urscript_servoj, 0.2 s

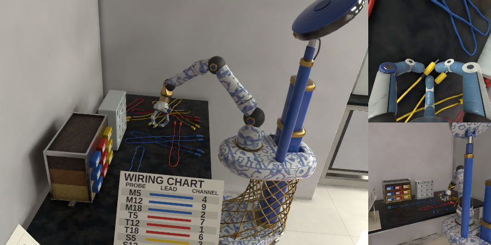R joints 39 42 4 89 35 53 -48, 559 -215 6, 32 38 -87, 94 -23 25, 24, tips 0 -20 132, 17 11 132, -17 10 132. Torso joints 468. Base. Camera 710 1411 990, -17 -85 -50, -99 15 7
servoj([0.6859, 0.7259, 0.0697, 1.5530, 0.6091, 0.9195, -0.8397])
rq_move(212)
set_thumb([0.000, -0.020, 0.132])
set_index([0.017, 0.011, 0.132])
set_middle([-0.017, 0.010, 0.132])
set_torso([0.468])
set_base([0.000, 0.000, 0.0000])

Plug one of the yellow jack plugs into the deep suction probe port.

servoj([0.6869, 0.7620, 0.0814, 1.4946, 0.5685, 0.9812, -0.8916])
rq_move(217)
set_thumb([0.000, -0.018, 0.133])
set_index([0.015, 0.009, 0.132])
set_middle([-0.015, 0.009, 0.133])
set_base([0.000, 0.000, 0.0001])
